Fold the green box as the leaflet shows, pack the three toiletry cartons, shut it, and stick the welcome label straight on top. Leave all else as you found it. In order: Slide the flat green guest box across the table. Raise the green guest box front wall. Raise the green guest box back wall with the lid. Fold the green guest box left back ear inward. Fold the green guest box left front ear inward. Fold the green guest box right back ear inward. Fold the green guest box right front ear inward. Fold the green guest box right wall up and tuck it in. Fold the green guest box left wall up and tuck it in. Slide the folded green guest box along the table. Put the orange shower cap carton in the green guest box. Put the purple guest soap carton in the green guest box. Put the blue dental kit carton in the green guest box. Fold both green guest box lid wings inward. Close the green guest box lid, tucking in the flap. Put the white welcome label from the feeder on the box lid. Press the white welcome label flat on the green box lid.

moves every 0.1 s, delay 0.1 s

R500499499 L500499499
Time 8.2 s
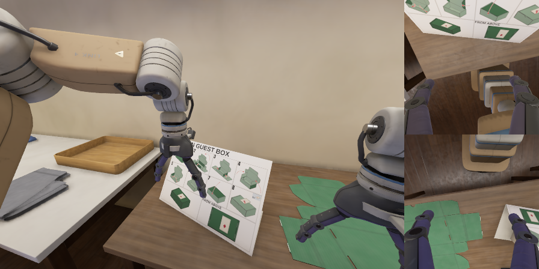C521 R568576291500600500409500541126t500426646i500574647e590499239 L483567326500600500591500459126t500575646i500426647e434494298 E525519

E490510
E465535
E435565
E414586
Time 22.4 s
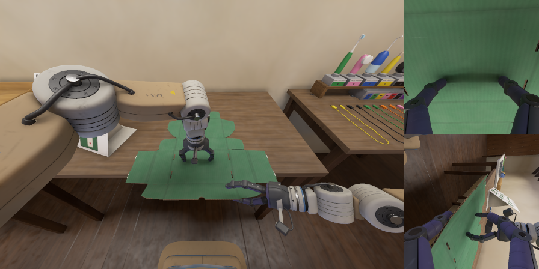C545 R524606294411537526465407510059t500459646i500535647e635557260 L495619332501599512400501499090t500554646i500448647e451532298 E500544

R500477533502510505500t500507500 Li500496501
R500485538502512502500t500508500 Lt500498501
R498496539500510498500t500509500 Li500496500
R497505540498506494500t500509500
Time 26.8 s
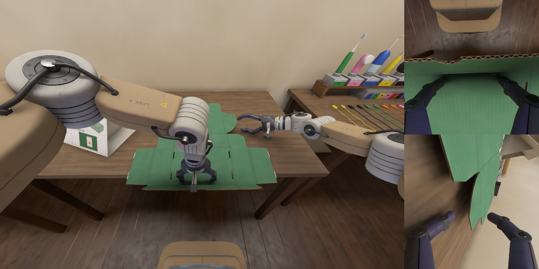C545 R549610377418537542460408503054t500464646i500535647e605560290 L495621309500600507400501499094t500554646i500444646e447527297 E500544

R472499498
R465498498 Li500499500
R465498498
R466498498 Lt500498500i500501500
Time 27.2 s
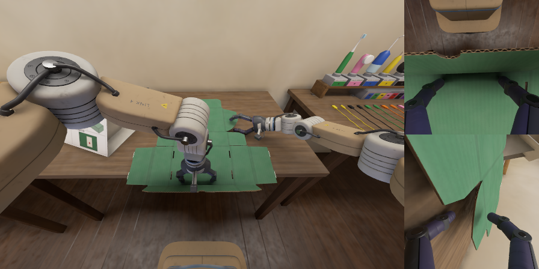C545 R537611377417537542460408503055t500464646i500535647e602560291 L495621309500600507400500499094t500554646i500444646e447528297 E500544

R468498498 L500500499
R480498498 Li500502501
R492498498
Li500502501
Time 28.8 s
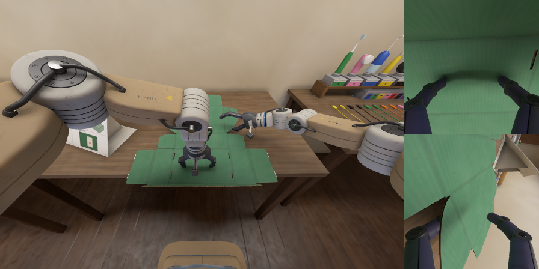C545 R526603373415538535455412486056t500462646i500535647e600556294 L495619324500599516400501499090t500554645i500448646e449527297 E500544

R496484479518481491500 Lt500499501
R496486477517481491500t500504500 Li500497502
R497490476518481492500t500505500
R498493475518481493500 Lt500499501i500496501
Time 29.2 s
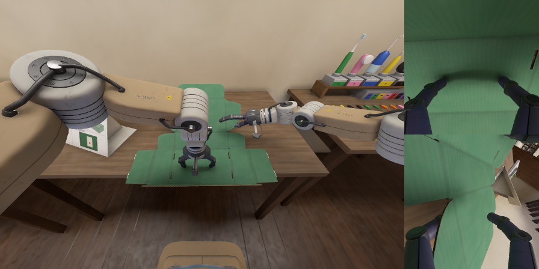C545 R525598364412541522453426451056t500462646i500535647e602548294 L495619324501599516400501499089t500554646i500448646e448527297 E500544

R498496475518481494500t500505500 Li500496501
R499498476518481494500t500505500
R500501476518480494500
R501504476519480495500 Li500495501
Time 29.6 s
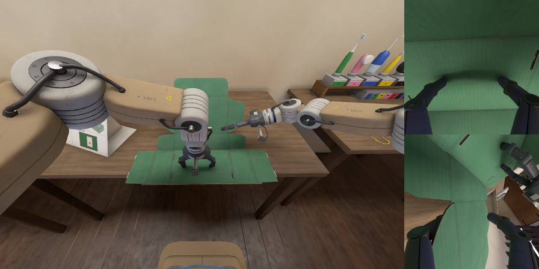C545 R526597355411545510465447423055t500464646i500535647e604542293 L495619324500599516400501499089t500554646i500448646e448527297 E500544

R502507477519481495500t500505499 Lt500499501
R502509478519481495500e501497499
R503514481519481497500t500505499e500505500 Li500495501
R505519484519482499500e499512501 Li500495501
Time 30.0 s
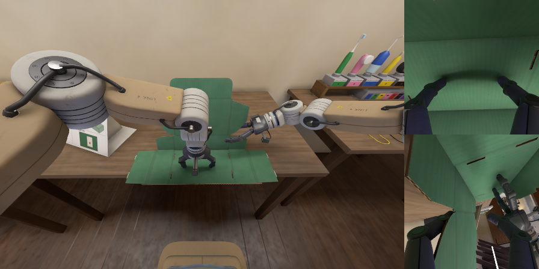C545 R527600346413549499486474404054t500464646i500535647e605539293 L495619324500599516400501499089t500553646i500448647e449528297 E500544

R505522488520485500500e499514501 Li500495501
R504522491522487500500e502514499 Li500494501
R502520494524491499500e505509497
R500519495525493498500e508509495 Li500494500
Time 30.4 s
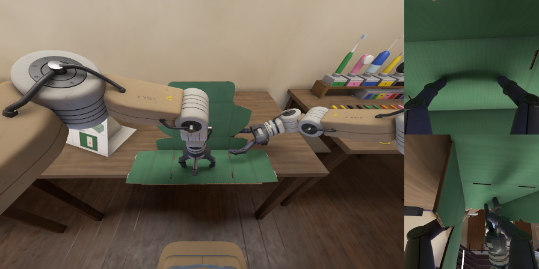C545 R529608342413550497507506400054t500464646i500535647e606543292 L495619324501599516400501499089t500553647i500448647e449527297 E500544

R498515497524496497500e509506494 Lt500500499
R497514497523496496500e509508494 Li500493500
R498513497518496496500
R499514497512495497500t500506499
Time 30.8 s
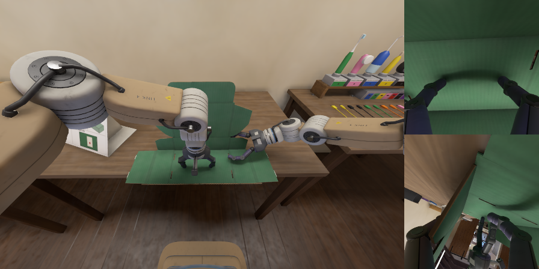C545 R529614342415552508515539409055t500463646i500535647e610545290 L495619324501599516400501499089t500554645i500448647e448527297 E500544

R499509497506496499500 Lt500500501
Rt500507499 Li500493500
Ri500502500
Rt500507499 Lt500501501
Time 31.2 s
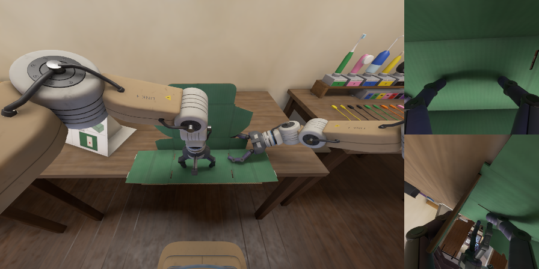C545 R529616342415552509519546413053t500463646i500533646e610547290 L495619324501599516400501499089t500553646i500447647e448527297 E500544

Ri500503500 L499504499i500492500
R500505498498500498500i500504501 L497485500
Rt500508499 L493463500e494474495
R500505498498501499500i500505501 L487446498i500501500e486464493
R500506498498501499500 L482446496500501499500i500505500e479462491
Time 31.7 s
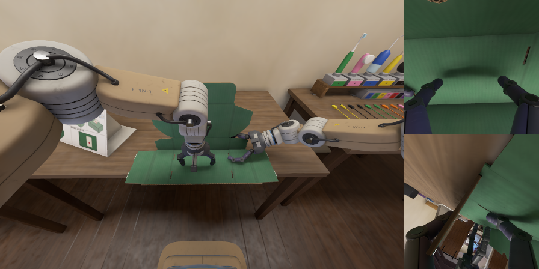C545 R529616341415553508519544412053t500464646i500533646e609546290 L494612324500599516400500499097t500554647i500441647e447522295 E500544

R500505498498500499500i500505501 L476460498500508495500t500499499i500506500e462471494
R500505498 L471472501501516490500
Ri500506501 L467485503501522486500
L466492504501525484500
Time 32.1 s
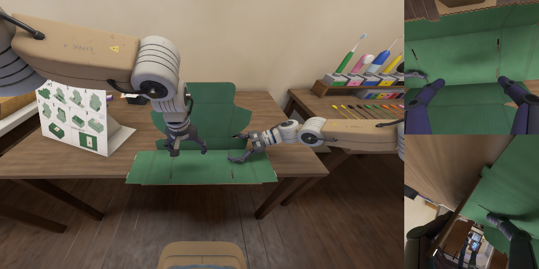C545 R529616342415553507519542411053t500464646i500534646e608547290 L485595324509598517401508510091t500554646i500446647e430510293 E500544

L465494504501527482500
Rt500507500 L465495504501528482500
Ri500506502 L466495505501528482500
Ri500507502 L466496506502527482500
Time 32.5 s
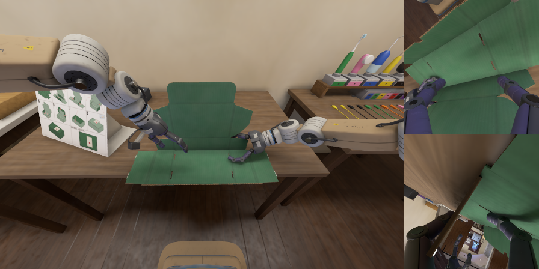C545 R529616342415553507519542411053t500464646i500534646e609547290 L472592325538592509416530546091t500553646i500446647e400516289 E500544

L462500510505525480500
Ri500507501 L459504515508521479500
Rt500506499 L457510520511517477500
L461516523513513477500
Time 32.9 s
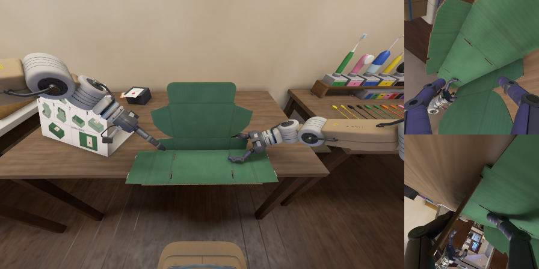C545 R529616342415553507519542411053t500465647i500534647e609547290 L457592330563577497449545573091t500553646i500446647e385525282 E500544

Ri500508501 L478524524513509481500
L498530523511505486500
L519528513506502493500
Ri500508501 L530522500
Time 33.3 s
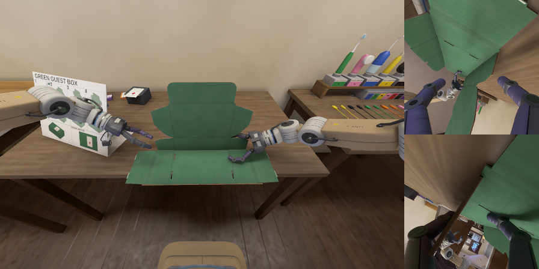C545 R529616342415553507519542411053t500465646i500534647e609546290 L448601340582557497473542586091t500553646i500446647e383539283 E500544

Rt500505499 L525512485500498500500
Ri500508501 L513505474499497501500e486501488
Rt500505498 L507499466497496502500e480497484
Ri500509501 L510496463495495502500e481498483
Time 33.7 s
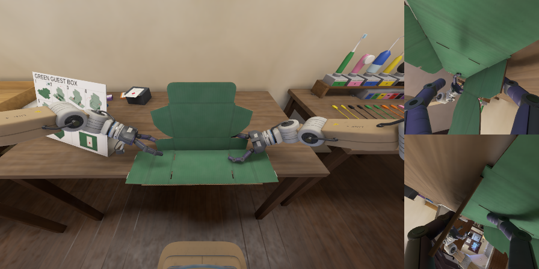C545 R529616342415553507519542411053t500465646i500534647e609546290 L457608336583556499472542586091t500554646i500446647e382544282 E500544

L519495465495494502500e487498488
Rt500504499 L527496471495495502500t500499501e496500495
L534497480495495502500e506501507
L538498489495495502500
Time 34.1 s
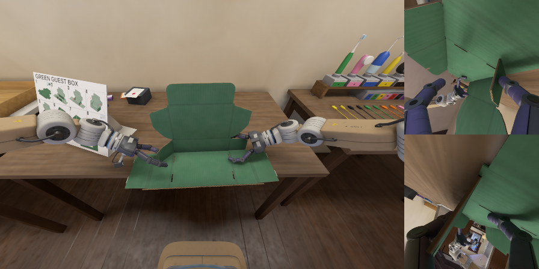C545 R529616342415553506520542411053t500466645i500536646e609547290 L464607323581559502464546581092t500555646i500446647e376543277 E500544

Rt500503500 L539498500496494501500
L538499508495492501500t500498500
L536498515493487500500
L532497521492482499500t500498500
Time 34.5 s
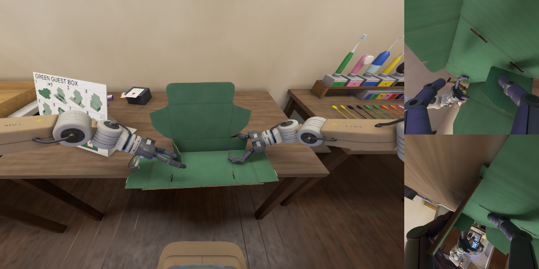C545 R529616342415553506520541411054t500465646i500535646e609547290 L479607322579561505456551574092t500554646i500446647e383544283 E500544

L524498523493480499500
L518499523494482499500
L512498520495485498500
L508499517495488498500
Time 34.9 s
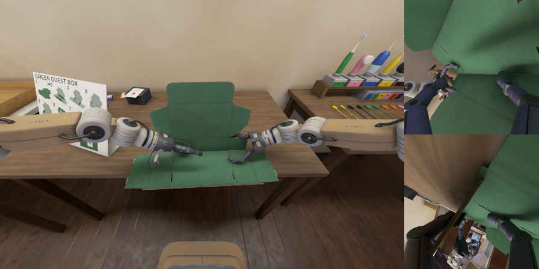C545 R529616342415553506520541411054t500464646i500535646e609547290 L490607332577562519440559554090t500553646i500446647e391547289 E500544

L504499511498492499500t500501500
L502499504t500502500
Lt500503500
Rt500504500 L498499497501503500500t500504500
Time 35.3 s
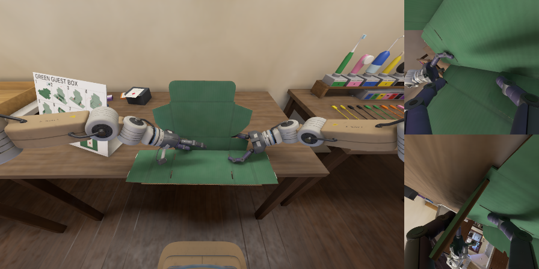C545 R529616342415553506519541411055t500464646i500535646e609547290 L492607337575562525434562543088t500551646i500446647e394548291 E500544

L489499484505512501500
L478500470509523502500t500503499e481492489
L469500466511527502500e477489485
Ri500507502 L463499470510525501500
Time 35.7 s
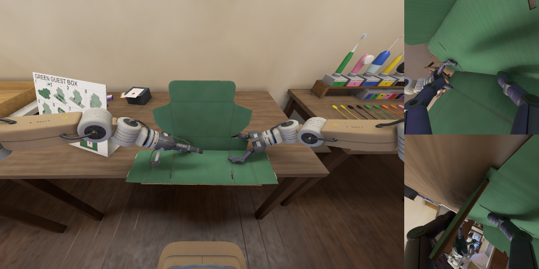C545 R529616342415552506519541411055t500464646i500535646e609547290 L488606331577561517442557557092t500555646i500446647e389546288 E500544

L459497478505516498500
L460496485498506497500t500499501
L474497492
L490498497499500499500
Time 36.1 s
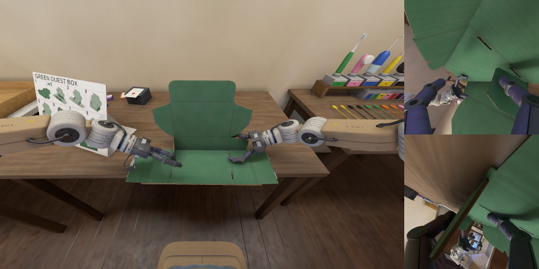C545 R529616342415553506519541411054t500464646i500535647e609547290 L472606321580559504457554573093t500555646i500446647e378544279 E500544

Lt500499500
Ri500508501
L501499499
hold
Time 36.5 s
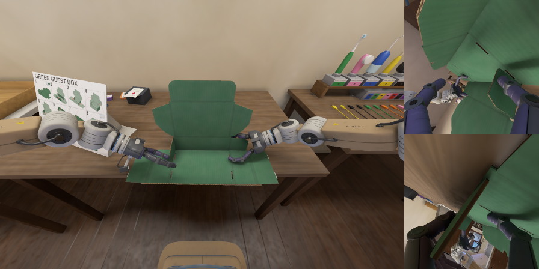C545 R529616342415553506519541411054t500464646i500535647e609547290 L469606321581559503458555572091t500554646i500446647e377544277 E500544

L498498499498499500500
L489494496490493498500
L478490492481486495500
L472488490476482494500
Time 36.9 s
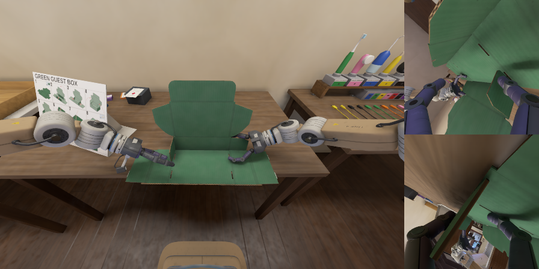C545 R529616342415553506519541411054t500464646i500535647e609547290 L466604320582557503454562564091t500554646i500446647e375544276 E500544

L472488489476482494500
L473488488476482494500
L474489484477483494500
L475493471478483495500
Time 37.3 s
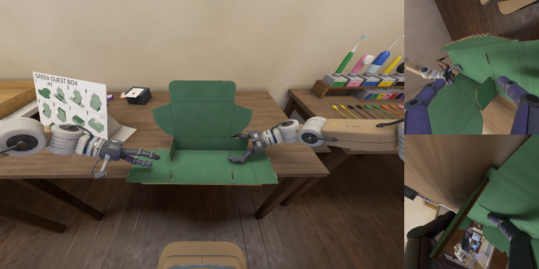C545 R529616342415553506519541411054t500464646i500535647e609547290 L455599315586551507449582524091t500554646i500446647e367545264 E500544

L479499459480485497500
Ri500508500 L494506458486490498500
L512512467494496499500
L528515484e504504513
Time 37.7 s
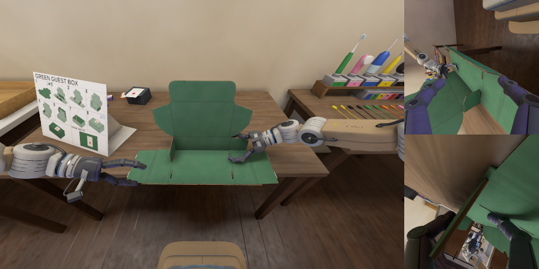C545 R529616342415553506519541411054t500464646i500535646e609547291 L449600300586550511451587495091t500554646i500446647e360546247 E500544

L534513498
Rt500504499 L525503513500502500500
Ri500507501 L512495523500504500500
Rt500504499 L506488531500506500500
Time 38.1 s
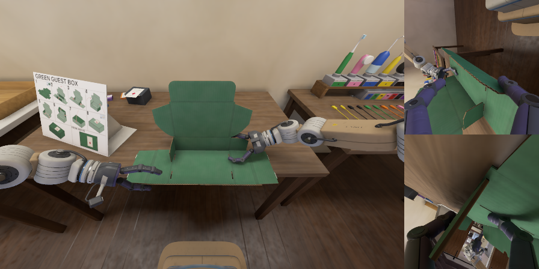C545 R529616342415553506519541411055t500464646i500536646e609547290 L460604301586549509451587495091t500554646i500446647e363548255 E500544

L509485535500508500500
Ri500507502 L518485531501509501500
L527486525501509501500
L534491515501508500500
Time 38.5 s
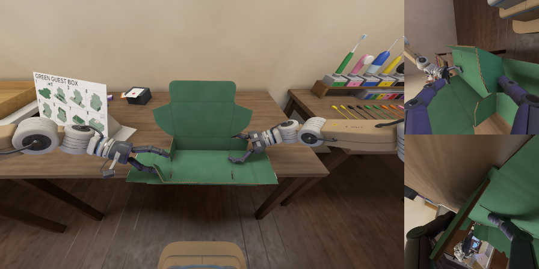C545 R529616342415553506519541411055t500465646i500536646e609547290 L465599315587550498450587501092t500555646i500446647e370546269 E500544

L538495507500508500500t500499500e529497531
L538499495500508500500
Rt500504500i500507502 L535502486501508500500
L530506480501508500500t500498500
